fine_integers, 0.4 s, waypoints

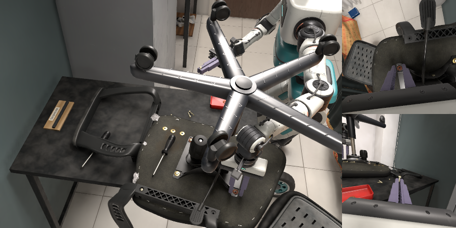R 454 168 828, 58 81 0, 81 -58 0, 4. L 244 783 849, 0 0 -100, 99 -13 0, 23. Base. Camera 338 1448 1845, 13 -69 -72, -98 -21 2
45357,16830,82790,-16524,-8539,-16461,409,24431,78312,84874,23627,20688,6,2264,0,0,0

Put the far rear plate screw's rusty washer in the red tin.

45359,16820,82795,-16522,-8538,-16464,1,24688,78268,84236,23619,20696,15,2264,-2,1,1
